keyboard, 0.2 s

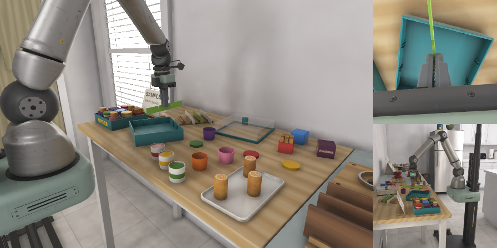R -91 214 914, 4 100 2, 62 0 -78, 2. Base. Camera 339, 0 31 95, 100 1 0

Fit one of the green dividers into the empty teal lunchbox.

> a33 r1 s8 e12 x2
